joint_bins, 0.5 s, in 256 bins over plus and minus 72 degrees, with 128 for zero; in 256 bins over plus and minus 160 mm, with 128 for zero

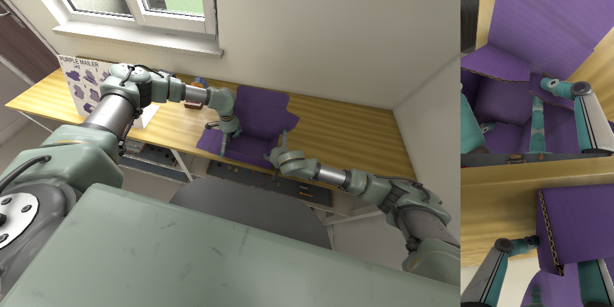R joints 51 32 -88 115 43 -93 59, 496 -92 39, 60 10 -79, 41 81 42, 83, tips 0 -3 143, 26 21 150, -99 55 127. L joints 80 28 -109 87 99 -69 -42, 536 132 45, 8 -10 -99, 56 83 -4, 83, tips 0 15 144, 103 -60 120, -13 -6 146. Torso joints 420. Base. Head 15 59. Camera 91 16 659, 49 13 -86, 26 -97 0

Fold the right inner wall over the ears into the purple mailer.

128 128 128 128 128 128 128 152 128 128 128 128 128 128 128 128 128 128 128 128 128 128 128 128 175 128 139 129 124 132 133 118 123 128 128 128 128 128 128 128
